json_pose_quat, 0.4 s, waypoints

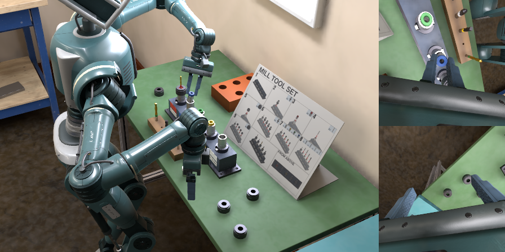R 261 -450 1030, 0 0 -100, 29 96 -1, 110. L 371 56 989, -27 -22 -94, -93 30 20, 20. Base. Camera 35 -1441 2014, 17 77 -61, 98 -21 0
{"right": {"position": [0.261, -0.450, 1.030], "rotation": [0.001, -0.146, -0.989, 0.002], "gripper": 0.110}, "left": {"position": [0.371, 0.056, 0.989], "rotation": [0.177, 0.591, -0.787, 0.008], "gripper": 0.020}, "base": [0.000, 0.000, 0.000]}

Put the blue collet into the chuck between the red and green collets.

{"right": {"position": [0.261, -0.450, 1.029]}, "left": {"position": [0.373, 0.056, 0.987], "rotation": [0.160, 0.590, -0.791, 0.027], "gripper": 0.010}, "base": [-0.001, 0.000, 0.000]}
